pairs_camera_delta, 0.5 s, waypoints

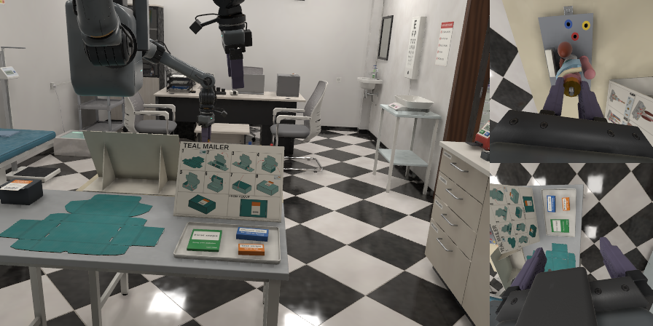R -23 -220 1091, 6 88 47, 13 46 -88, 94. L -192 -120 2123, -4 96 29, -30 26 -92, 27. Base. Camera 681, 4 -96 -28

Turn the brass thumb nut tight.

R: position x=+0 y=+0 z=+0 | L: position x=+1 y=+0 z=-1 rotation rx=-2.3 ry=+42.7 rz=+12.6 grip=+15 | base forward=+0 left=+0 turn_left=+0.0
